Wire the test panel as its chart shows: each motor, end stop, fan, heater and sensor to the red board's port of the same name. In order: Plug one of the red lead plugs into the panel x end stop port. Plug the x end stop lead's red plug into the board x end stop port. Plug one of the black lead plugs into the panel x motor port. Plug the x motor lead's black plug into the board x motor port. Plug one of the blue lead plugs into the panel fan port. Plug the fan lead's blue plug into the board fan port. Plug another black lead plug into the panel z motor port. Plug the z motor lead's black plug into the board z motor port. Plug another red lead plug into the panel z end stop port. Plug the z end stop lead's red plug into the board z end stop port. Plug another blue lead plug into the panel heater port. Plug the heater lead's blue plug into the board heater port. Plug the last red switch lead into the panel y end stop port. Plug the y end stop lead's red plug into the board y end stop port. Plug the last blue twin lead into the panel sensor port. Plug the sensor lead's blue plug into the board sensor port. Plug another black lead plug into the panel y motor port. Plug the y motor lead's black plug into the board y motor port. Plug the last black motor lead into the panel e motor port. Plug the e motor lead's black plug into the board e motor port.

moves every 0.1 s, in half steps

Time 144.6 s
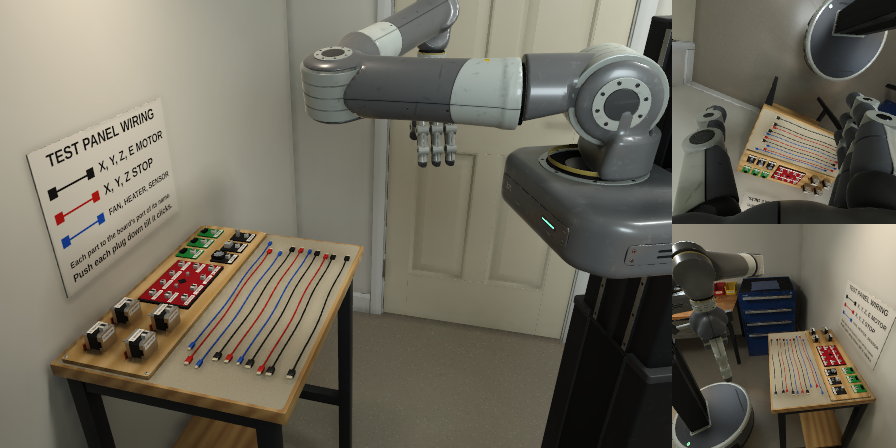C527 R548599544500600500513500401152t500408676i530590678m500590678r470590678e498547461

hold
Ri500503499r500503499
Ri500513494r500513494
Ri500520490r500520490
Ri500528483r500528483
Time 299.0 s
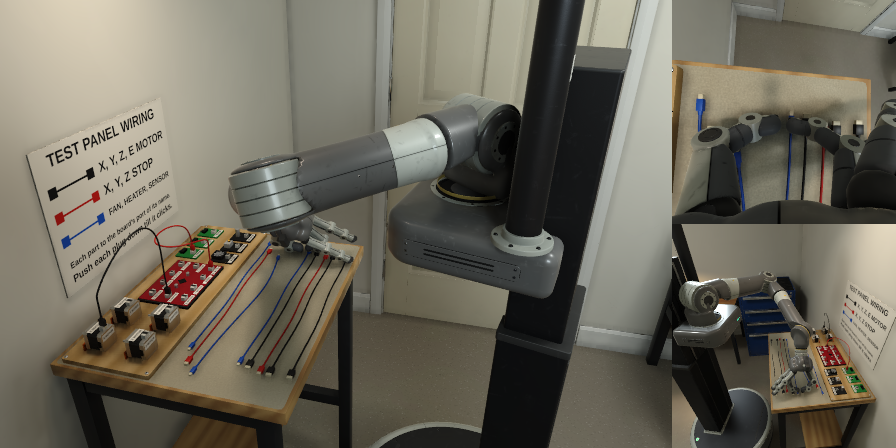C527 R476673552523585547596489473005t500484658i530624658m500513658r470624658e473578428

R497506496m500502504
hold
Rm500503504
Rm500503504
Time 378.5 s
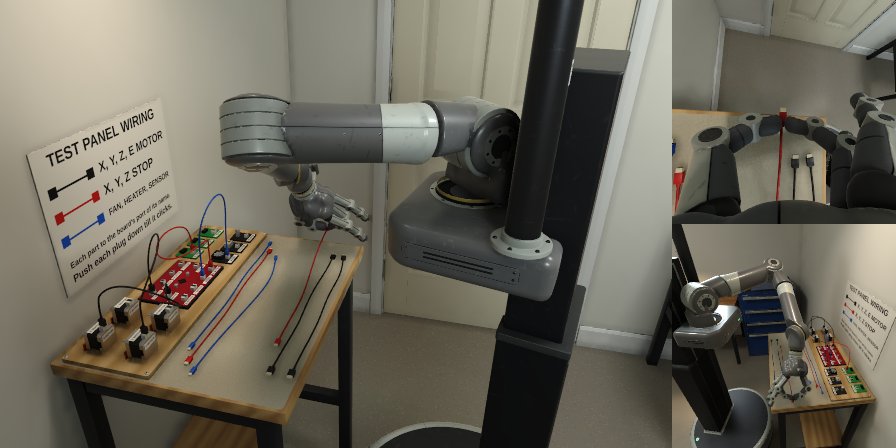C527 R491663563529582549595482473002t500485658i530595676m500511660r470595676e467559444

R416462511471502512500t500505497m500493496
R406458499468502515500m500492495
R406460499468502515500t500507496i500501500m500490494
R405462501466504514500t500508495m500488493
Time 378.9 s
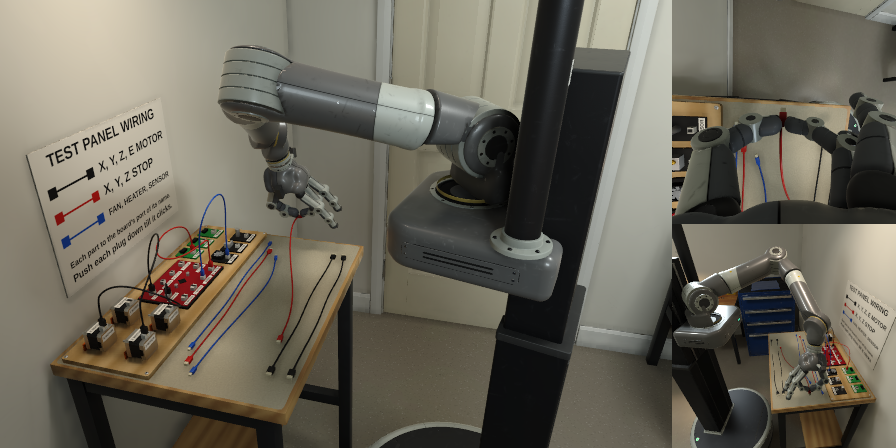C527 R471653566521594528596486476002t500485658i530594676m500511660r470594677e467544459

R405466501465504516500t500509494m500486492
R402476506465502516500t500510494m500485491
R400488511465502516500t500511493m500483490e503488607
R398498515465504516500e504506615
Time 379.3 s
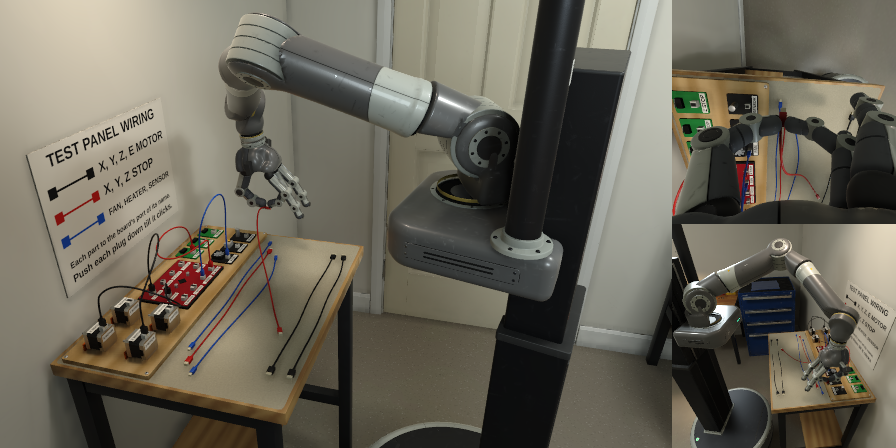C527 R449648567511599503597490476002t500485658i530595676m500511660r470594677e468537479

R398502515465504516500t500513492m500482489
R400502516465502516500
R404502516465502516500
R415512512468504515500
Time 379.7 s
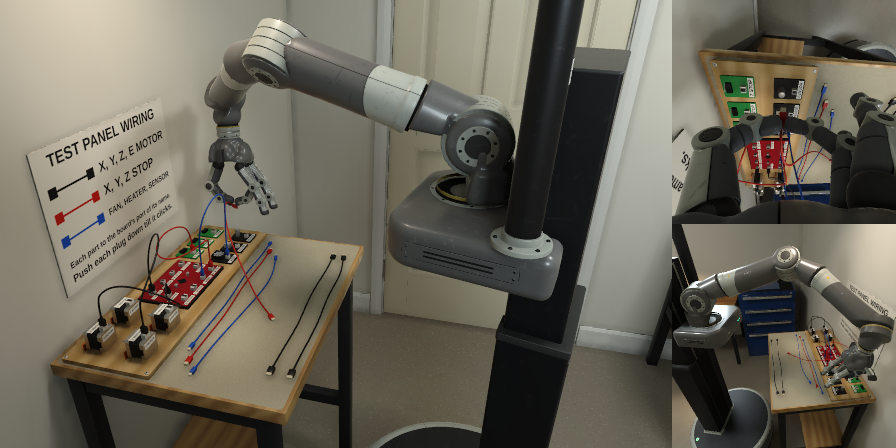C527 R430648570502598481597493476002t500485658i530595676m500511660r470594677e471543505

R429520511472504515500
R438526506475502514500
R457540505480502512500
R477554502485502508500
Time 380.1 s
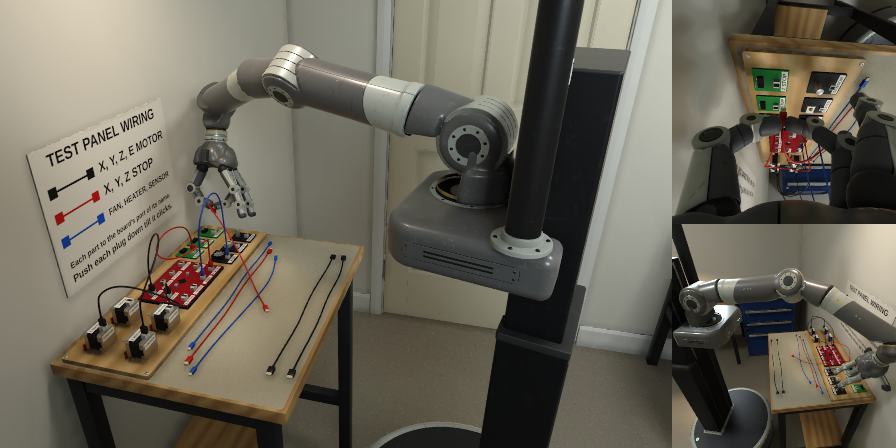C527 R415653573493592462597497476002t500485658i530595677m500511660r470594677e477558525

R486546497490502506500
R492530498
R496512498t500511493i500499500m500484490
R499504497t500508495i500498500m500489494r500499500
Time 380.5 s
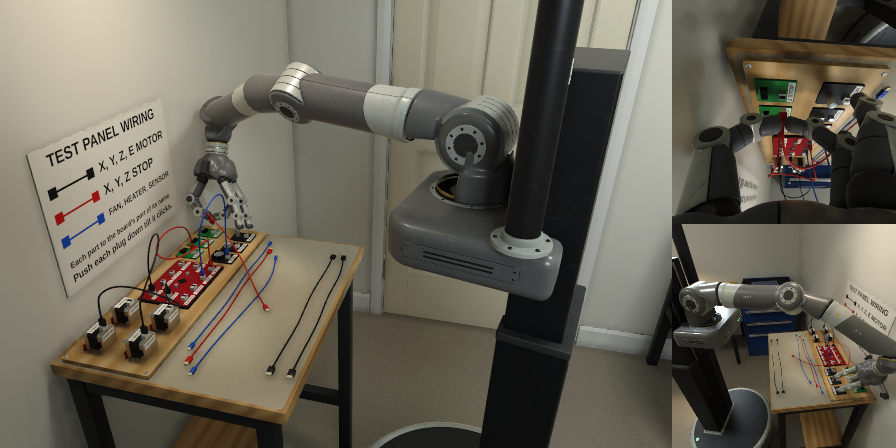C527 R413660572491590458597498475002t500485658i530594677m500511660r470594677e479566529

Rt500506496i500499500m500491496
hold
Ri500501500r500501500
Rm500491495
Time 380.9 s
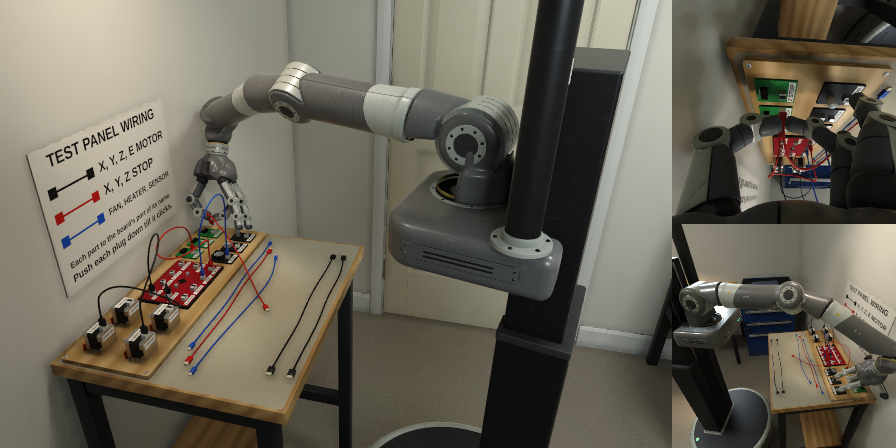C527 R413660572490590458597499475002t500485658i530594677m500511661r470593677e478566529

hold
hold
hold
R499508502498502499500
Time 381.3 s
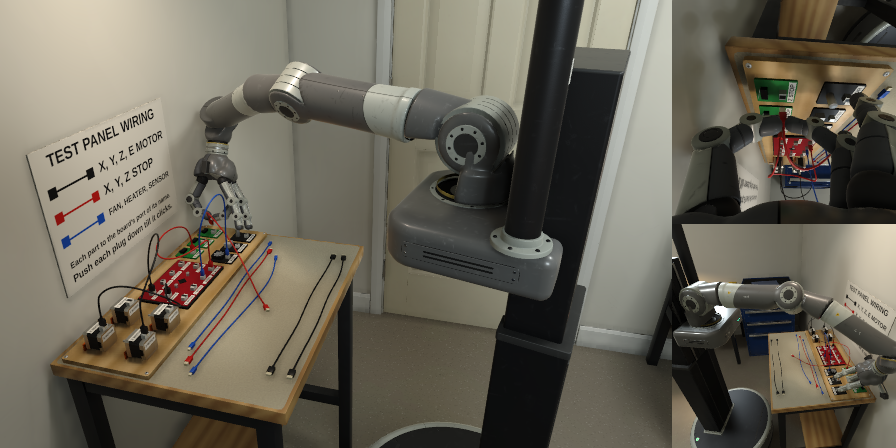C527 R413660572490590458597499475002t500485658i530594677m500511661r470594677e478566529

R497518505
R500520504498502499500
R499514502
R499512497
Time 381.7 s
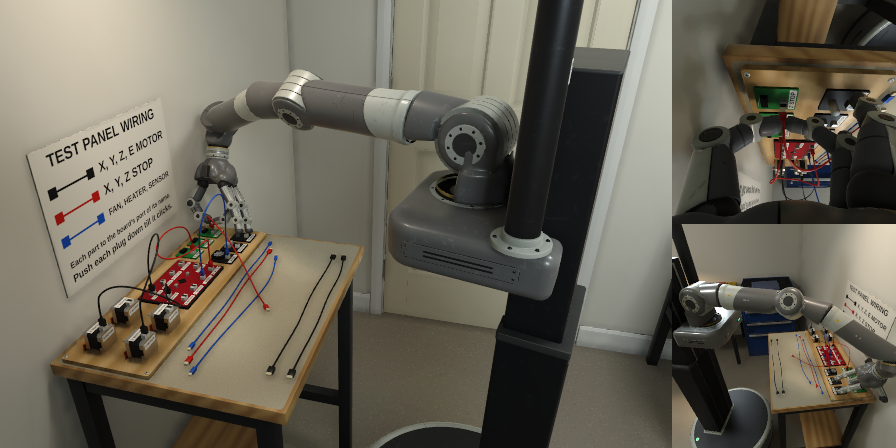C527 R413664573490590457596498473002t500485658i530594677m500511661r470594677e480571531

R497510496
R498508499m500490494
R500508500502500501500t500507496m500488492r500500499
R502504505512500499500t500508495i500499500m500486491
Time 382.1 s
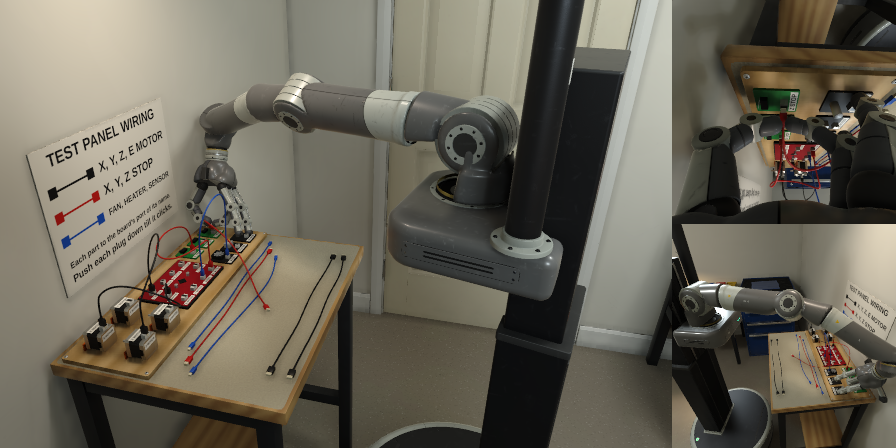C527 R412665573491590457596497474002t500486657i530595676m500511661r470594677e480572531

R504500509523502498500t500509495m500484490
R505498512529502497500t500511494m500482489r500501500
R503496511529500497500t500512493m500481487
R502496510519500498500
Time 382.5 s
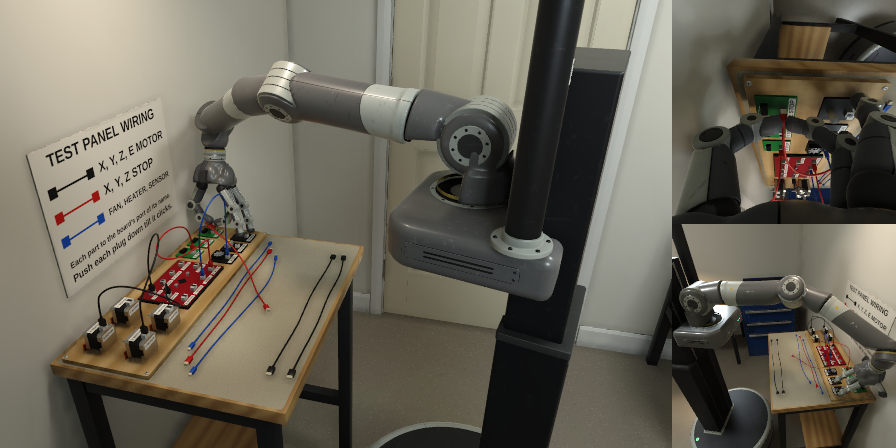C527 R413665575493596472596499472002t500486658i530595676m500511661r470595676e473563519

hold
R502500501503500499500t500510494m500482489r500499500
Rt500507496i500499501m500488492r500498501
Rt500505497m500490494r500499500
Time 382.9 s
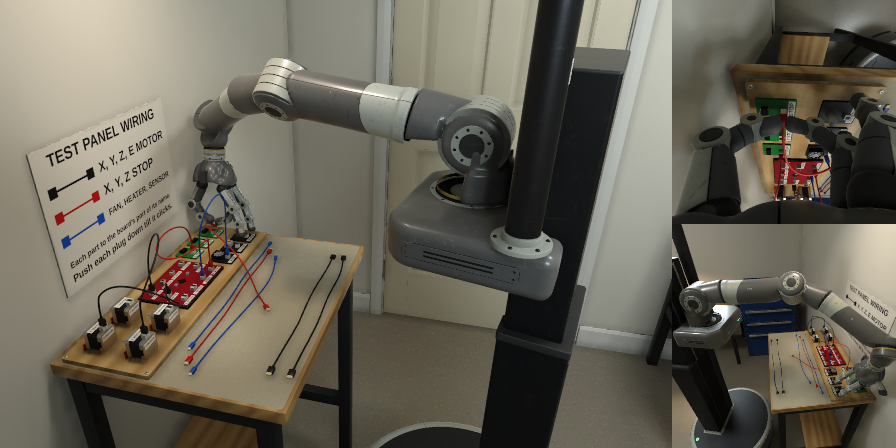C527 R414665576494597478596500472002t500486658i530595676m500511661r470594676e472561516

R500498500
R499490502493502501500r500501500
R500484500483504502500
R499486497474508502500t500506497i500501500m500489493
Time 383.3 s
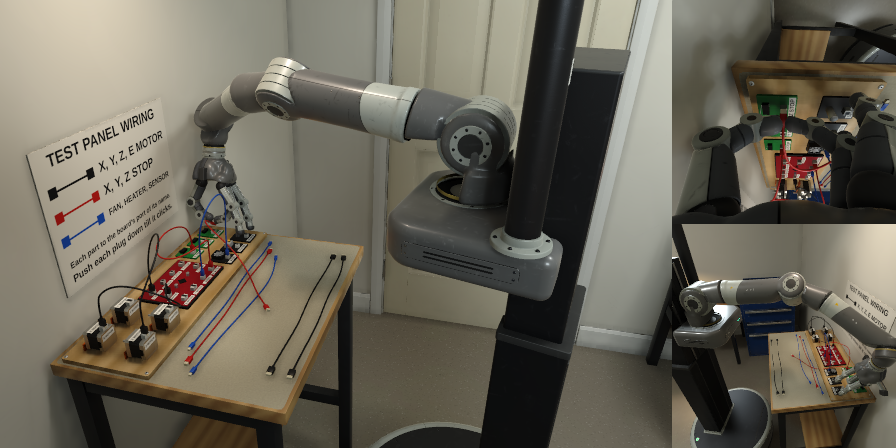C527 R413663575493596473596499471002t500486658i530594677m500511661r470595676e474562520

R498488495467510503500t500507496m500487492
R497492492464510504500t500508495m500486490
R497494492469510504500t500509494m500484489
R500498496480508503500t500510494i500500499m500482488
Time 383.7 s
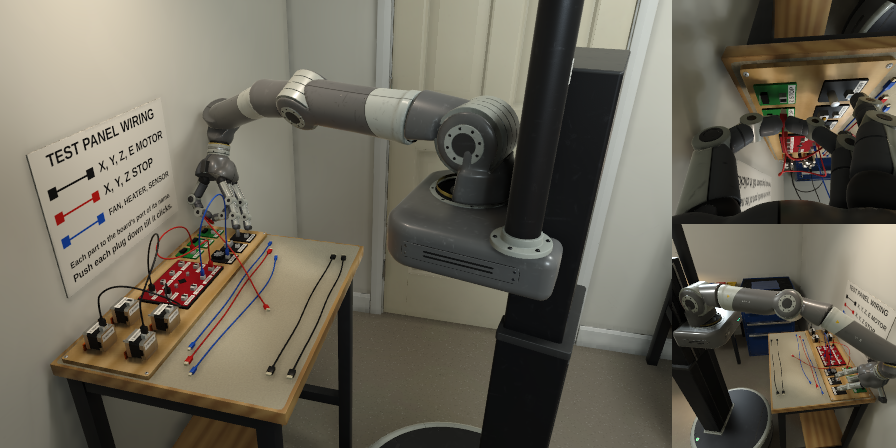C527 R412661573488587452593493465002t500486658i530595677m500511661r470595677e482572534

Rt500511493m500480487
Rt500510494i500499500m500482489
R501500498497498501500t500507496m500488492r500499500
Rt500505497m500490494
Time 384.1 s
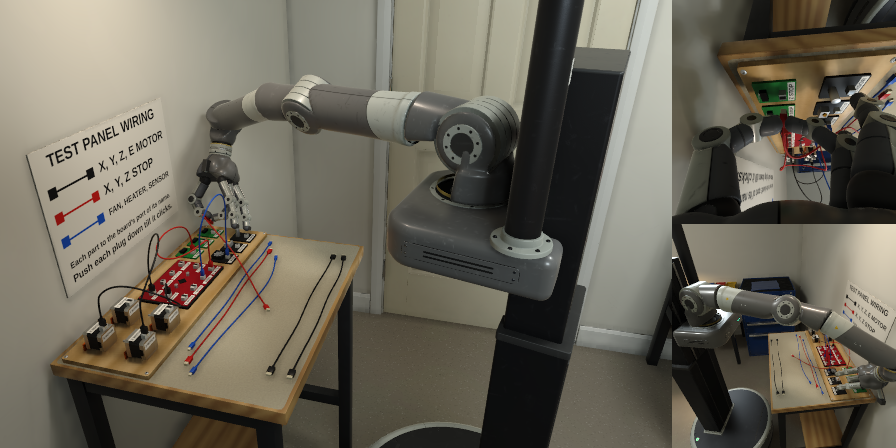C527 R412660573487585449593493464002t500486658i530594676m500511661r470594677e484575536

hold
hold
R506492492r500501500
R516486481
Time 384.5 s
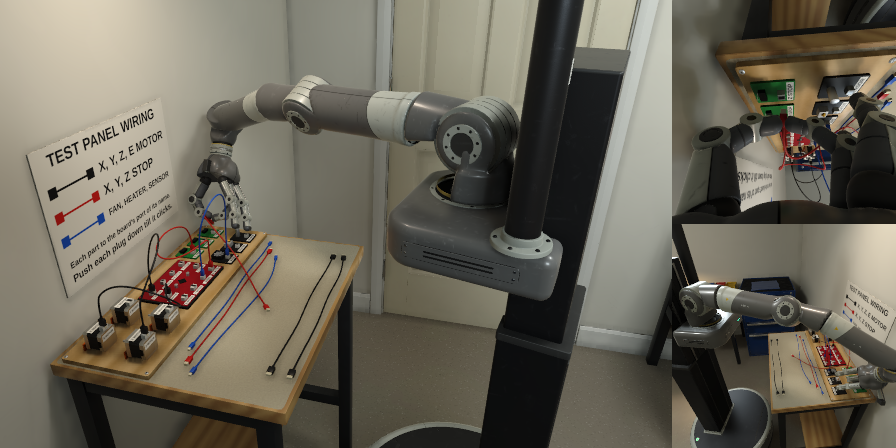C527 R413660572487585449593493464002t500486658i530594677m500511661r470594677e483573536

R526486466497498501500t500506497i500501500m500489493
R536492456
R544496450496498500500
R551496441496496500500t500507495m500488492
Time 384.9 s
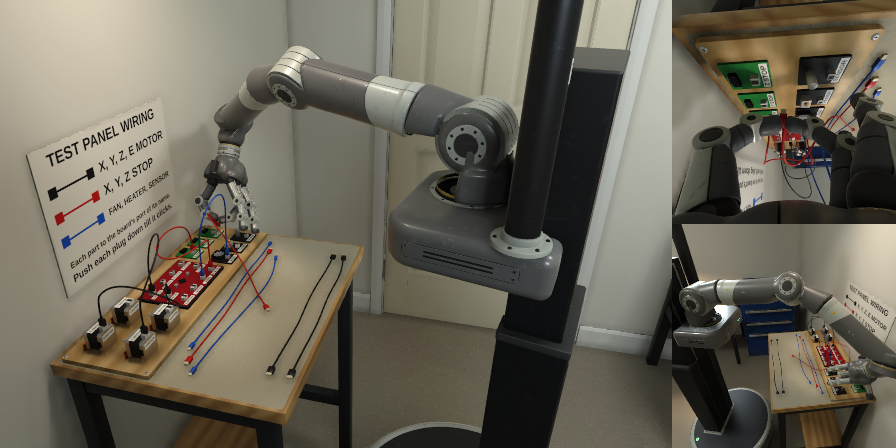C527 R420658563486583447593493465002t500485658i530595677m500511661r470594677e478556526

R554500435496496500500t500509495m500485491
R548508442496496498500t500510494m500484490
R536516456496496498500t500511493m500482488
R518522478
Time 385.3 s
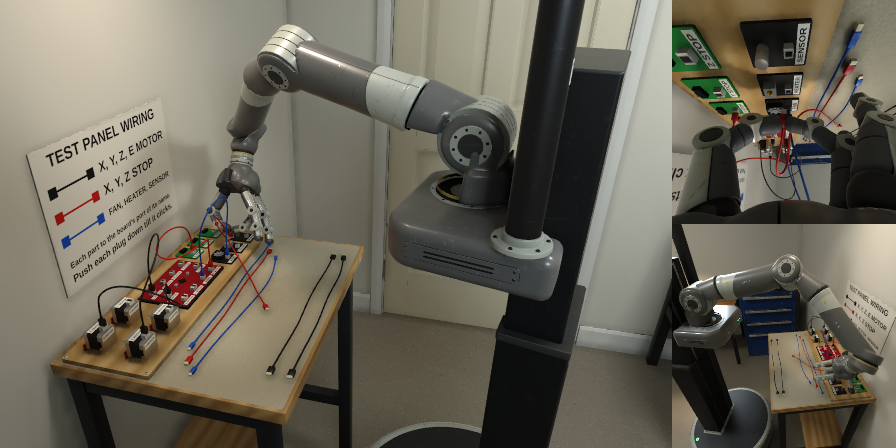C527 R430660551487582444594493467002t500485658i530595677m500511661r470594677e475547517

R505524494t500508495i500499500m500487492r500499500
R500524500t500506496m500491494
R501520503
R501516503
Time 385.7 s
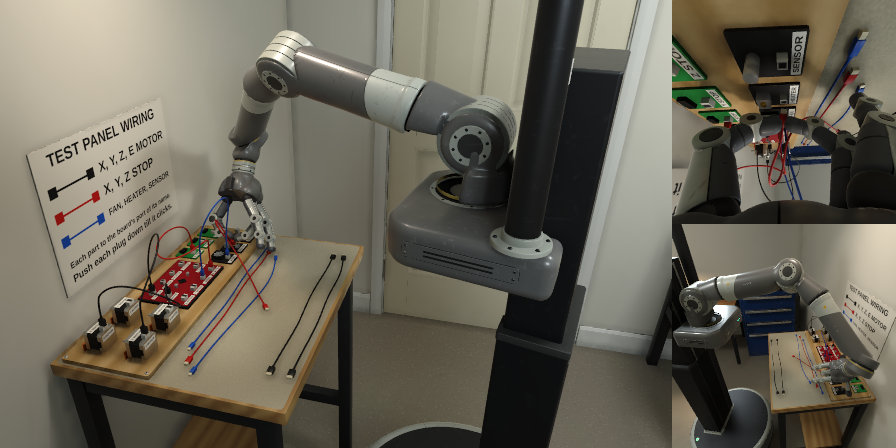C527 R431665550487582444594492468002t500485658i530594677m500511660r470593677e475550518

R501510503m500491495r500501500
hold
hold
R500502504500504500500
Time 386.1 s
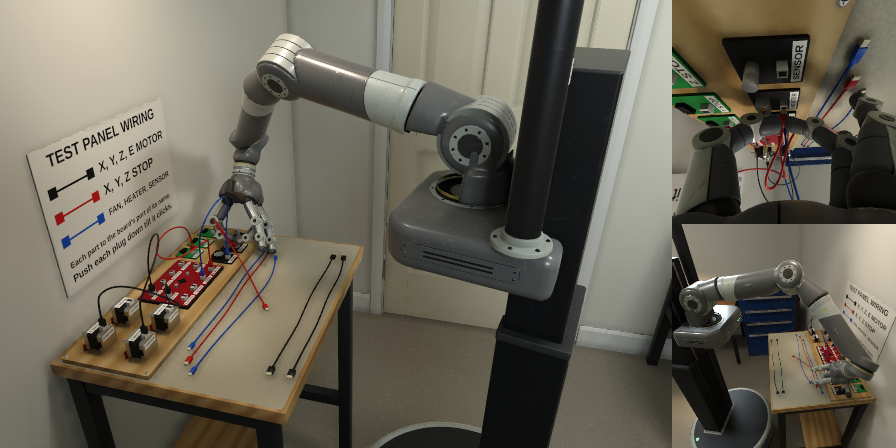C527 R431666551487582444594492468002t500485658i530594677m500511660r470594677e475551518

R501504507503508499500
R503502508511506497500
R504498506520502492500i500501500m500490495
R502498505525500490500t500508495m500488493
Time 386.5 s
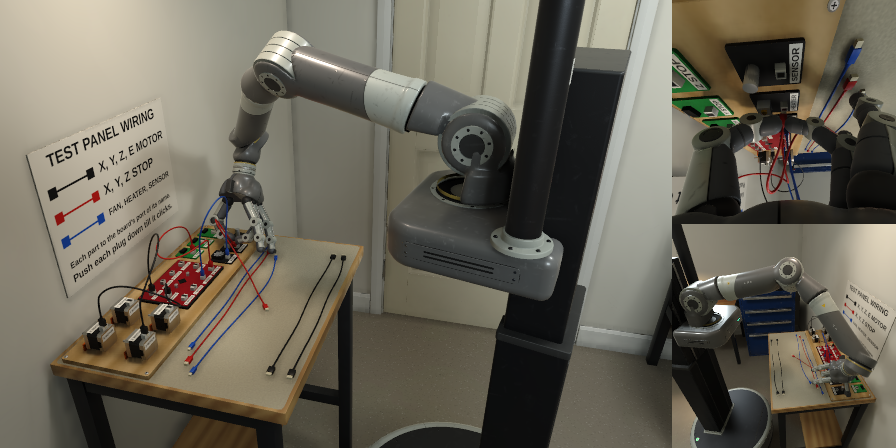C527 R431666552487585448593493464002t500485658i530594677m500511660r470594677e473549513

R503498504526498489500m500486492e477490432
R501498503526498489500i500499500m500488493
R498498499525498490500t500506496m500490494r500499500
R500498500516498495500m500491495
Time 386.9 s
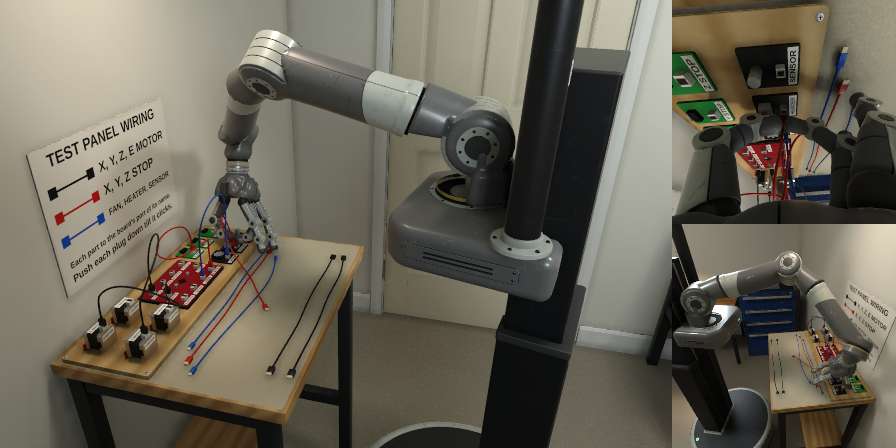C527 R432666553495594468593492464002t500485658i530594677m500511661r470594677e469547500

R500498500
Rr500501499
hold
hold
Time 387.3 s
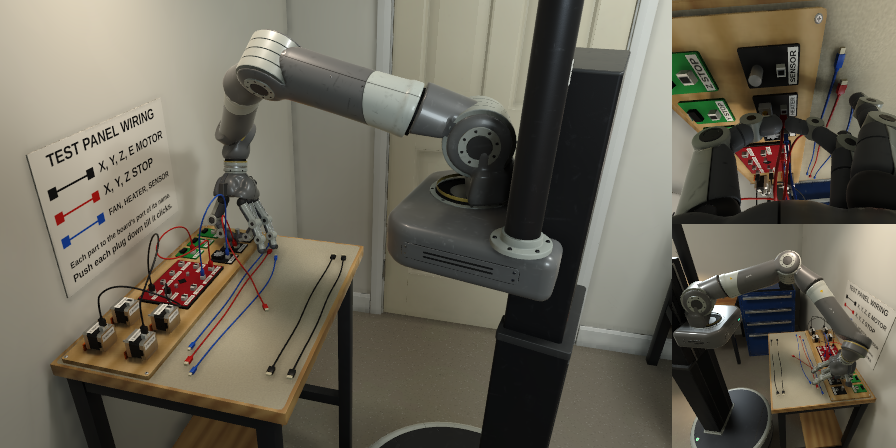C527 R432666553496595470593493464002t500485658i530594677m500511661r470594676e468546498

hold
R500488500
R497474501502500501500
R488464510504498500500
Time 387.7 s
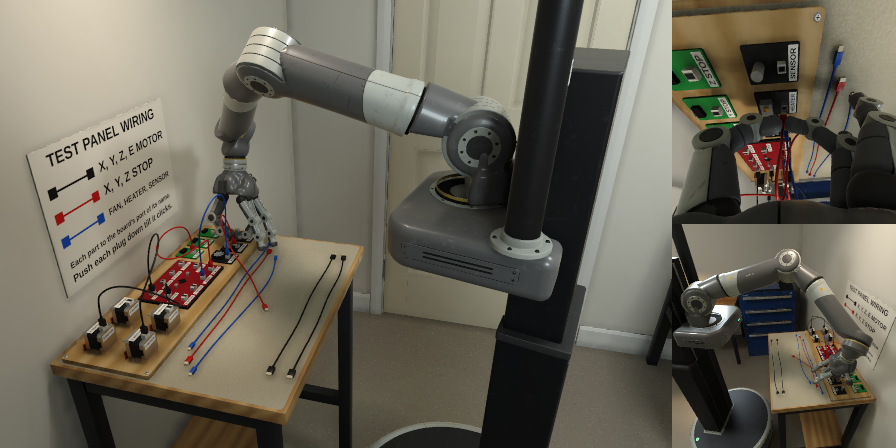C527 R431663553496595470593493464002t500485658i530594677m500511661r470594676e468544497

R476464524504496500500
R459476544504496502500
R448488561504496502500
R444496566505494503500i500501500m500490495
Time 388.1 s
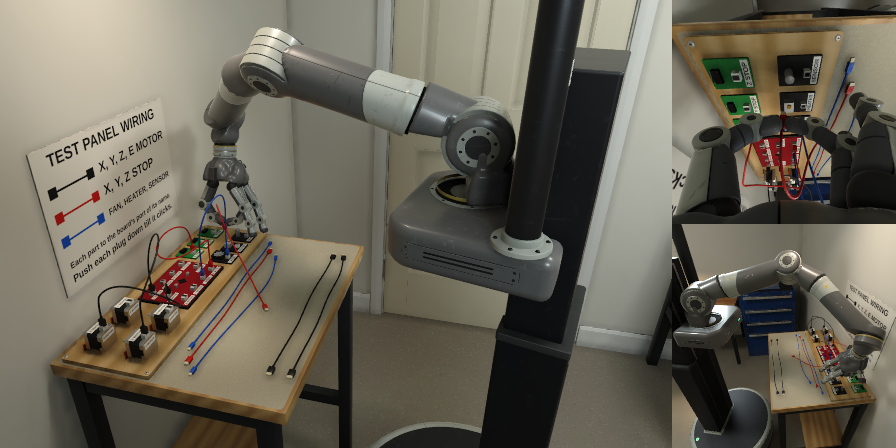C527 R423657562496596473594495467002t500485658i530594677m500511661r470594676e469547503

R444498561505494503500
R456502547505496503500t500508495m500488493
R469508534m500486492
R485512517503500504500t500510494m500485491
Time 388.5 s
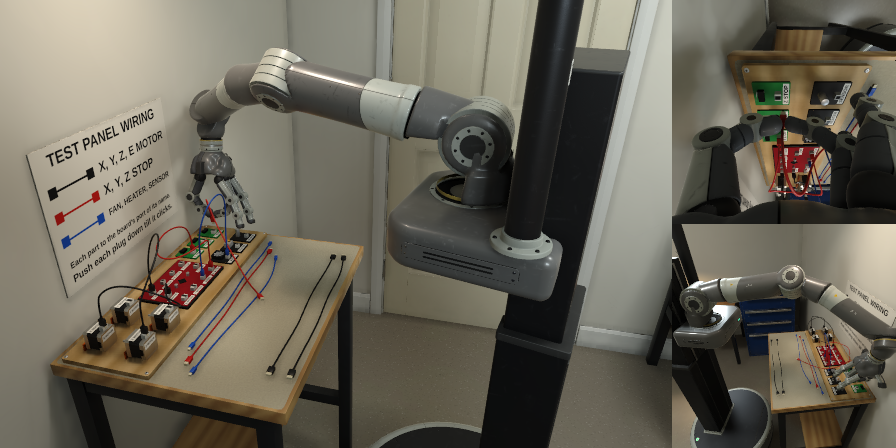C527 R414658573496597476595496470002t500485658i530595676m500511661r470594676e472557514

R495514506t500507496i500499500m500490494r500499501
R499508502502500501500t500506496m500491495
hold
hold
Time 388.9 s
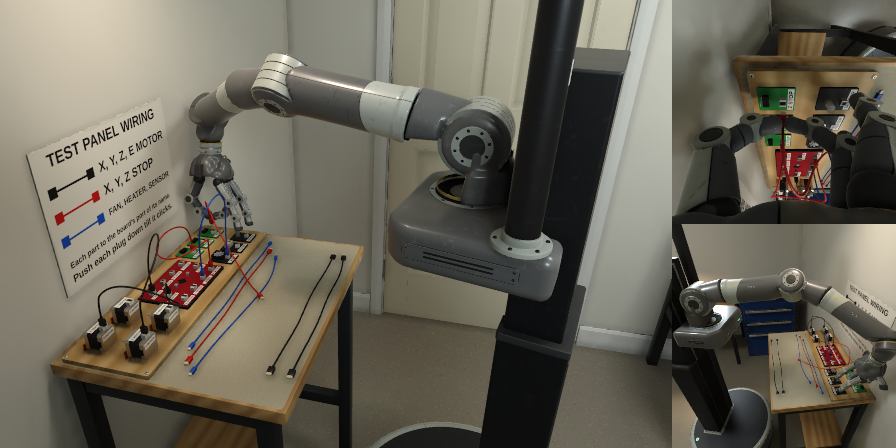C527 R413660574496597477595497470002t500485658i530594677m500511661r470594677e472559515

Rr500501500
hold
hold
R501508503502496501500
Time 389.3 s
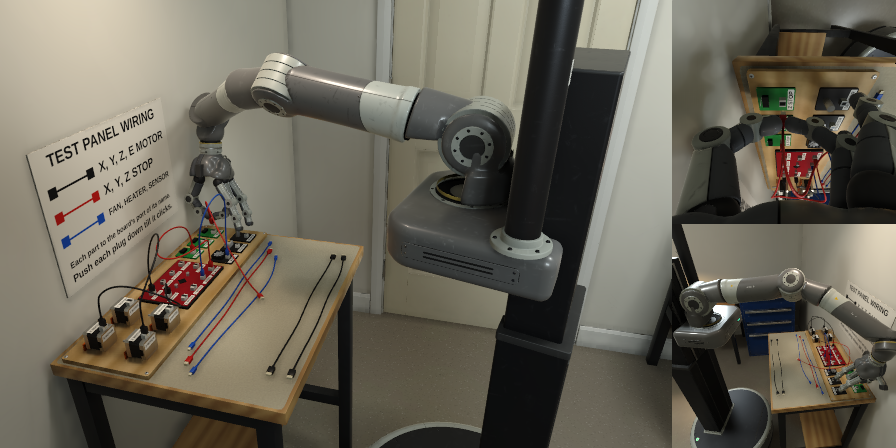C527 R413660574496597477595497470002t500485658i530594677m500511661r470595677e471559515

R501514507501494503500
R502518505499496502500
R501516503
R500508500
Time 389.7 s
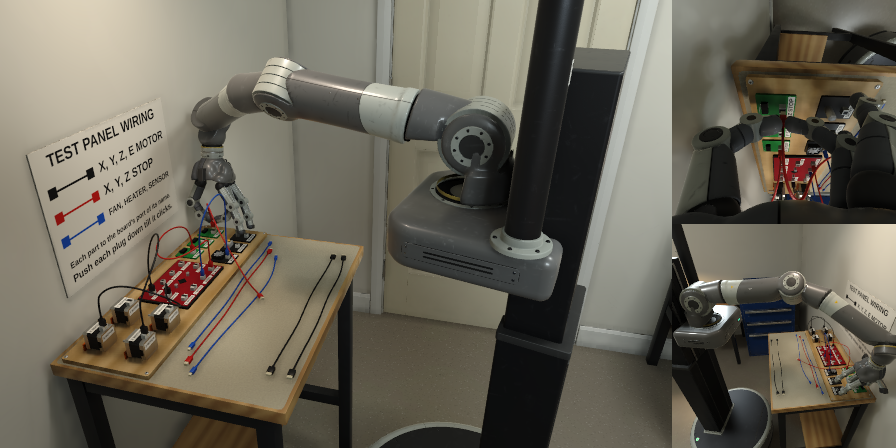C527 R413663575495597477596498473002t500485658i530594676m500511661r470595677e472561516

hold
hold
R498502499
R497506496
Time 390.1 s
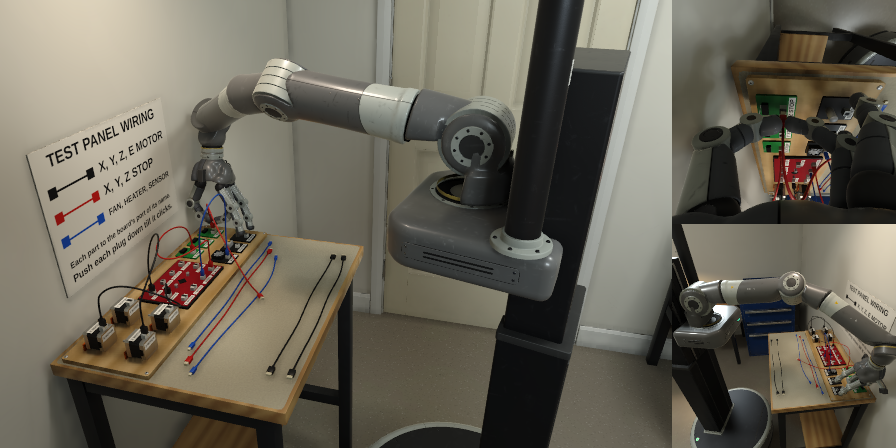C527 R413664575495597477596498473002t500485658i530594676m500511661r470595677e472562516

R499506497
hold
R503502504i500501500m500490494
R502502505t500508495m500488493
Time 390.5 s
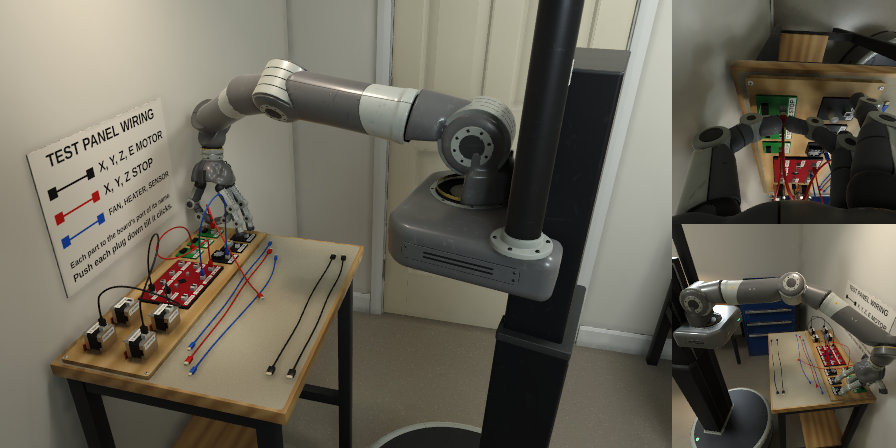C527 R413664575495597477596498473002t500485658i530594676m500511661r470595677e472562516

R504502506502500501500t500509494m500486492
R504502506t500510494m500485491
Rt500509495i500499500m500486492
Rt500510494m500485491
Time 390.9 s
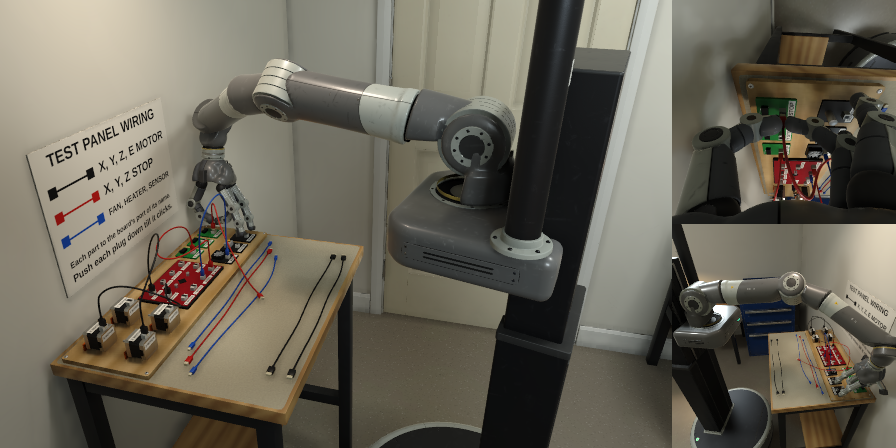C527 R414664576495597478596499473002t500486658i530594677m500511661r470595677e472562516

Rt500511493m500483489
Rt500512492m500481488
Ri500501500
R500504500t500517488m500474481r500501499
R500506500t500518488m500472480r500500499
R500508500t500519487m500471479
R500510500
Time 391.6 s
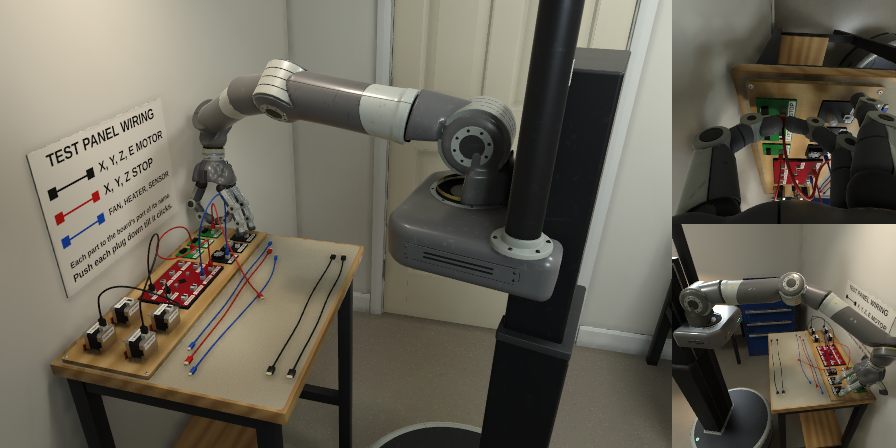C527 R413664576495597478596499473002t500486658i530595676m500511661r470594676e472562516

R500512500
R500516500
R500518500
R501520498
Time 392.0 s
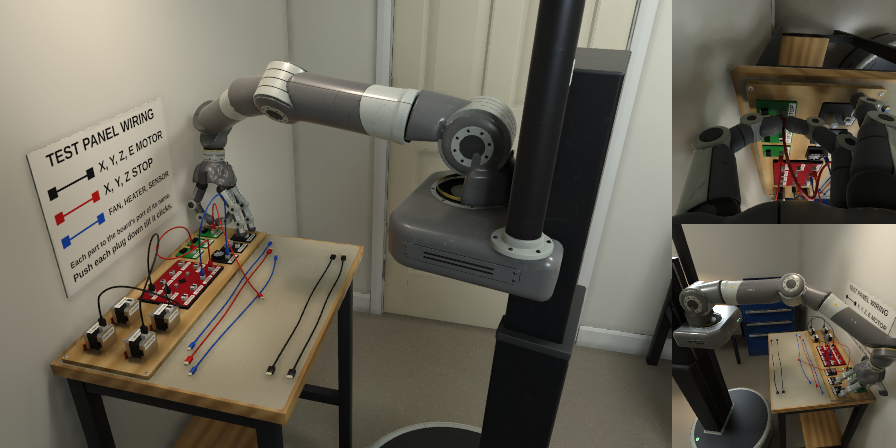C527 R414665576495597478596499473002t500486658i530595676m500511661r470595676e472563517

R502520496
hold
hold
hold
R501506498
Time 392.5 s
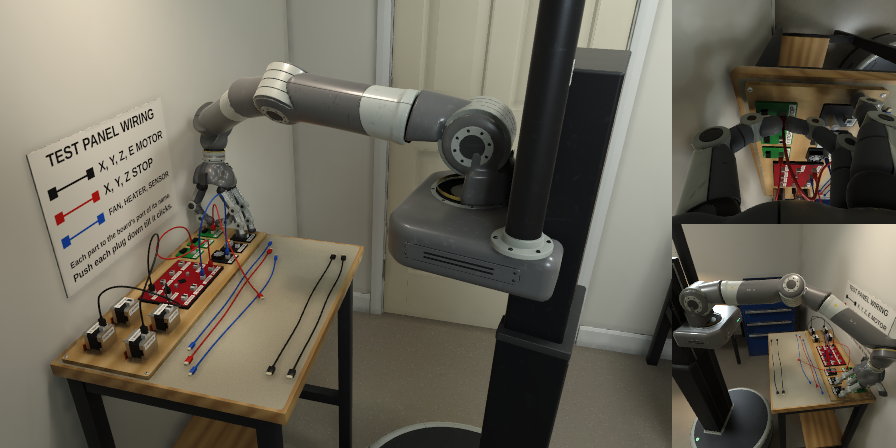C527 R414666576494597478596499473002t500486658i530595676m500511661r470595676e472563517

R501498498
hold
R501498498t500518488i500499500m500473481r500499501
Rt500515490i500496501m500477485r500496502
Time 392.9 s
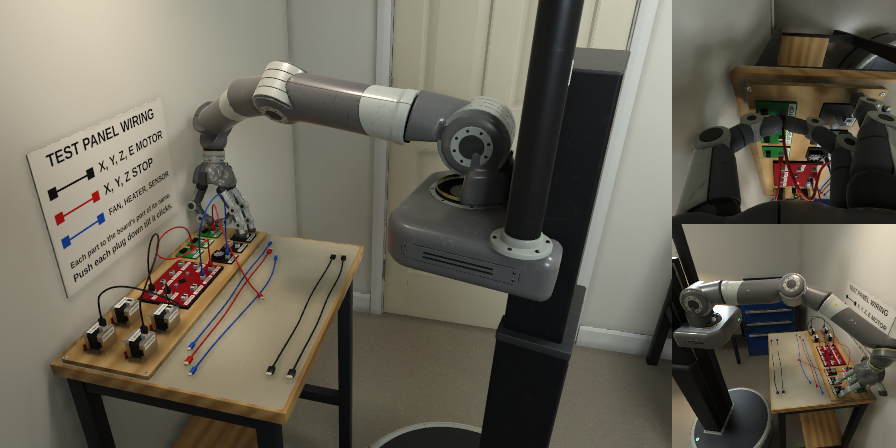C527 R414666576495597478596499473002t500486658i530595677m500511661r470595676e472563516

Rt500513491i500497501m500480487r500497502
Rt500511493i500499500m500483490r500499500
R500500500t500504498i500502500m500494497r500502499
R500502500t500499500i500502499m500501500
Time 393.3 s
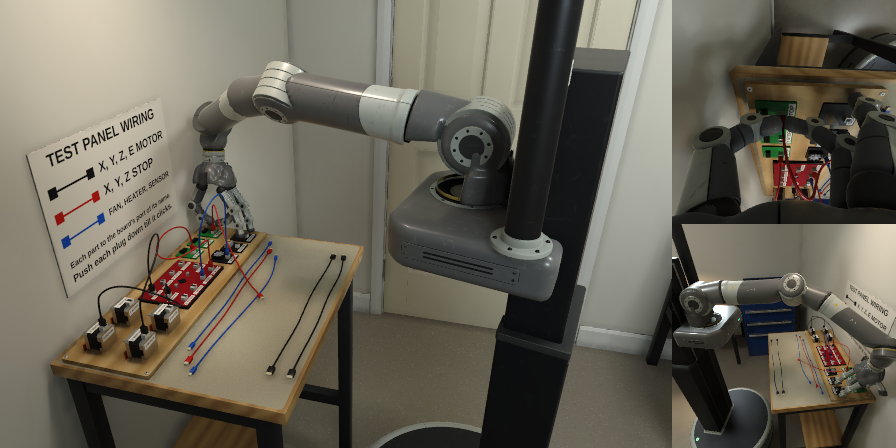C527 R414666576495597478596499473002t500486658i530592677m500511661r470592677e472563516

Rt500498500m500502500
Rt500496500m500504500
R501496503t500496500m500504500
R503488508t500498500i500508497m500503500r500508496
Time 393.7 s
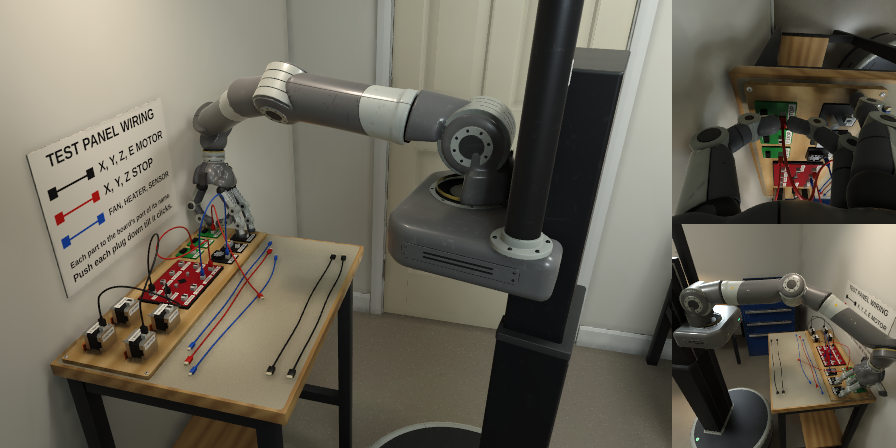C527 R414666576495597478596499473008t500483658i530594676m500514661r470594676e472563517

R505476516i500519490r500517491
R505462521t500501499i500520489m500500499r500517491
R505438521i500516489r500516490
R505416516t500501500i500514490r500514490
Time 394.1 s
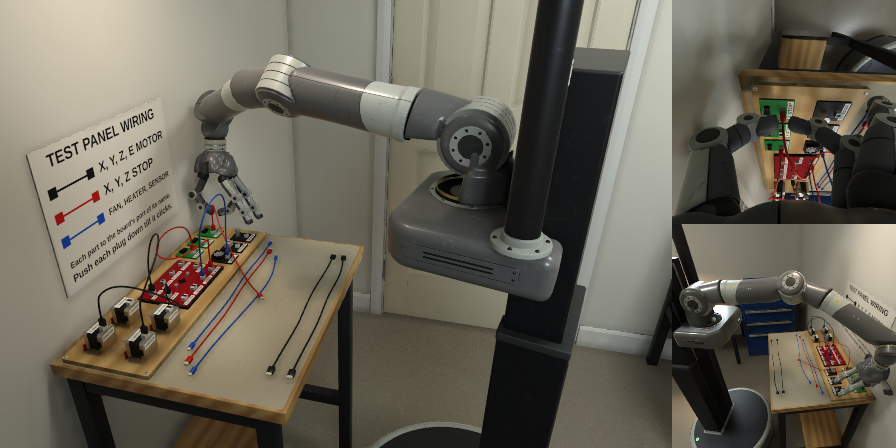C527 R415657580495597478596499473009t500482658i530614666m500515660r470612667e473559519

R503404511500494500500i500510492r500512491
R504400506500488500500i500507494r500508493
R502400505502484501500
R502402501503482499500r500501499
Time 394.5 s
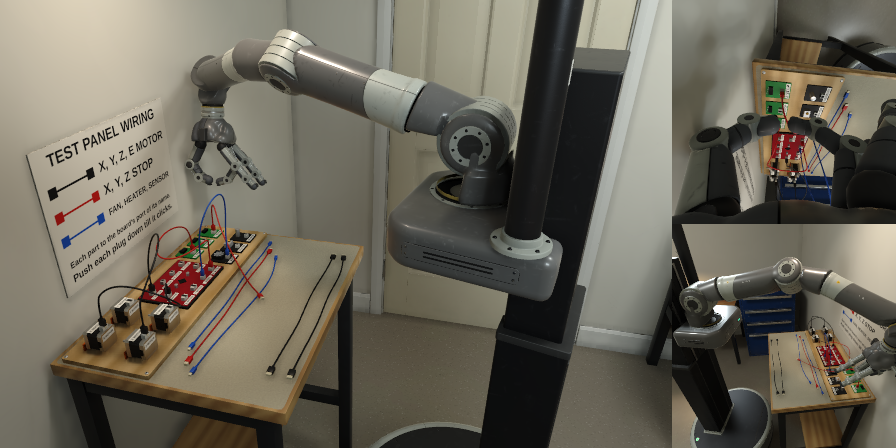C527 R415635582496598479598500480008t500483658i530623658m500515660r470621660e476548519

R513408484503482499500i500501499r500503497
R526422466503482499500r500503497
R539452446503482499500r500505496
R549482431503482499500
